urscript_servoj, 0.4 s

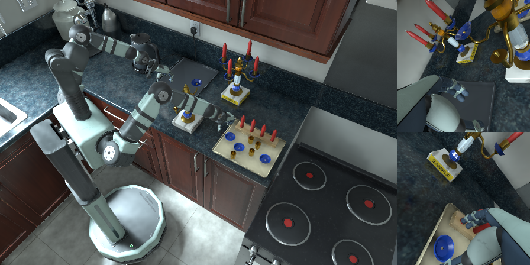R joints 131 -4 -29 90 -28 -4 4, 611 -297 105, -1 -1 -100, 100 0 -1, 75, tips 13 -4 104, 20 83 106, 5 83 106, -9 34 56. L joints 152 10 22 109 13 -10 -18, 538 105 188, 0 1 -100, -93 36 0, 45, tips 13 -11 104, 20 -68 105, 5 -68 105, -8 -34 56. Torso joints 767. Base. Camera -92 -902 1212, 40 47 -78, 75 -66 -1
servoj([2.2822, -0.0785, -0.4983, 1.5773, -0.4968, -0.0628, 0.0671]) # right
rq_move(18) # right
set_thumb([0.013, -0.004, 0.104]) # right
set_index([0.020, 0.083, 0.106]) # right
set_middle([0.005, 0.083, 0.106]) # right
set_ring([-0.009, 0.034, 0.056]) # right
servoj([2.6565, 0.1758, 0.3886, 1.8977, 0.2189, -0.1698, -0.3117]) # left
rq_move(114) # left
set_thumb([0.013, -0.011, 0.104]) # left
set_index([0.020, -0.068, 0.105]) # left
set_middle([0.005, -0.068, 0.105]) # left
set_ring([-0.008, -0.034, 0.056]) # left
set_torso([0.767])
set_base([0.000, 0.000, 0.0000])

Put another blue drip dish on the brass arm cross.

servoj([2.1864, -0.0310, -0.4892, 1.5174, -0.4324, -0.0193, 0.1258]) # right
rq_move(19) # right
servoj([2.6584, 0.1763, 0.3887, 1.8999, 0.2193, -0.1693, -0.3114]) # left
rq_move(113) # left
set_thumb([0.013, -0.010, 0.104]) # left
set_base([0.000, 0.000, 0.0004])
